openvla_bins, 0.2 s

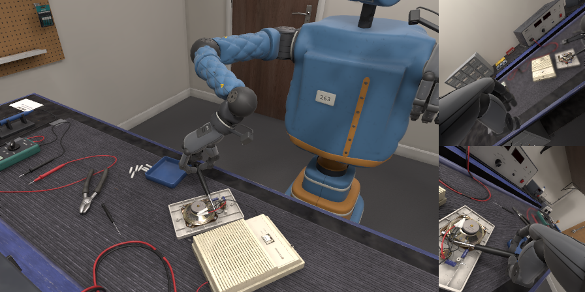R -56 64 793, -4 78 63, -99 7 -15, 0, tips 17 38 108, 25 59 109, 6 45 63, -14 43 56. L 403 -71 592, 0 83 55, 55 -46 70, 22, tips 17 -27 124, 25 -66 125, 6 -66 125, -14 -67 121. Camera 548, 0 -83 -55

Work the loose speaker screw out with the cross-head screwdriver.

128 129 127 128 128 128 0 128 128 128 129 129 129 128 128 128 128 128 128 128 128 128 128 128 128 59 128 128 128 128 128 128 128 128 128 128 128 128
